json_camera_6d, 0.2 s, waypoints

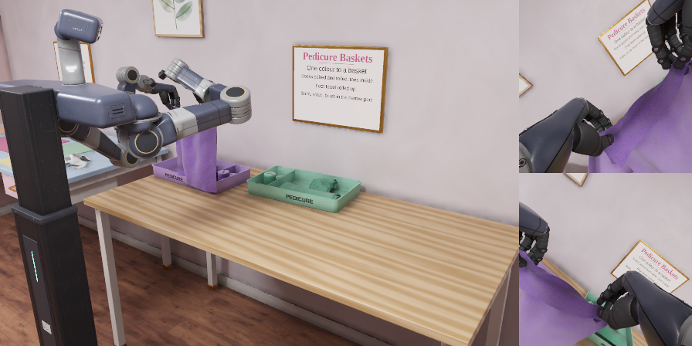R -201 -258 1794, 17 77 62, 46 -62 64, 0, tips 15 38 125, 23 54 126, 4 53 126, -13 47 122, -28 49 110. L -343 -261 1913, 31 80 52, -66 57 -48, 2, tips 15 -38 124, 23 -54 126, 4 -55 126, -12 -47 121, -28 -49 110. Base. Camera 751, -2 -95 -32
{"right": {"position": [-0.201, -0.258, 1.794], "rotation": [-0.872, -0.174, 0.458, 0.459, -0.618, 0.638], "gripper": 0.000, "thumb": [0.015, 0.038, 0.125], "index": [0.023, 0.054, 0.126], "middle": [0.004, 0.053, 0.126], "ring": [-0.013, 0.047, 0.122], "little": [-0.028, 0.049, 0.110]}, "left": {"position": [-0.343, -0.261, 1.913], "rotation": [0.682, 0.194, -0.706, -0.663, 0.571, -0.484], "gripper": 0.002, "thumb": [0.015, -0.038, 0.124], "index": [0.023, -0.054, 0.126], "middle": [0.004, -0.055, 0.126], "ring": [-0.012, -0.047, 0.121], "little": [-0.028, -0.049, 0.110]}, "base": [0.000, 0.000, 0.000]}

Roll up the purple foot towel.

{"right": {"position": [-0.199, -0.257, 1.793], "rotation": [-0.871, -0.172, 0.461, 0.459, -0.619, 0.637], "gripper": 0.000, "thumb": [0.017, 0.062, 0.114], "index": [0.020, 0.039, 0.120], "middle": [0.005, 0.045, 0.122], "ring": [-0.013, 0.047, 0.122], "little": [-0.028, 0.050, 0.109]}, "left": {"position": [-0.343, -0.260, 1.913], "rotation": [0.682, 0.194, -0.705, -0.663, 0.571, -0.484], "gripper": 0.000, "thumb": [0.018, -0.061, 0.115], "index": [0.020, -0.040, 0.120], "middle": [0.005, -0.046, 0.122], "ring": [-0.012, -0.048, 0.122], "little": [-0.028, -0.050, 0.110]}, "base": [0.000, -0.048, -0.001]}
